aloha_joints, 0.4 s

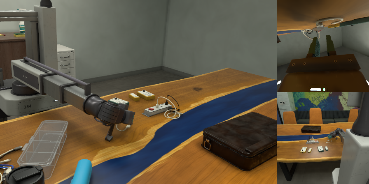R joints -3 135 135 62 -109 81, 652 186 53, -36 82 -44, -92 -40 0, 22. Torso joints 423. Base. Camera 1450 -521 545, -68 65 -33, 67 74 6
[-0.054, 0.135, 0.135, 1.086, -1.895, 1.408, 0.23, 0.423, 0.000, 0.000, 0.000]

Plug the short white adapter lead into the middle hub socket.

[-0.054, 0.135, 0.135, 1.085, -1.894, 1.408, 0.23, 0.408, 0.000, 0.000, 0.000]
